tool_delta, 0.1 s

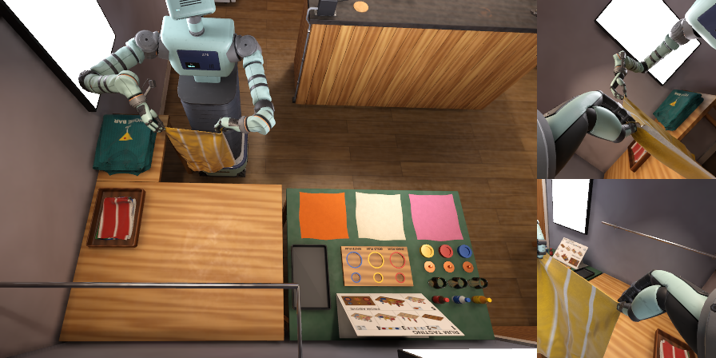R -378 1024 621, 54 83 -14, 7 -21 -98, 0, tips 13 37 102, 16 45 105, 4 43 103. L -146 1025 617, -47 88 5, 88 47 -9, 0, tips 13 -36 103, 17 -46 105, 4 -43 103. Base. Camera 1495, 4 93 37, 100 -4 0

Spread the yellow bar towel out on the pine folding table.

R491497513501500500500t502513494i500489495m500499500 L500507514499499499501t502487494i500511496m500502499 B500500500
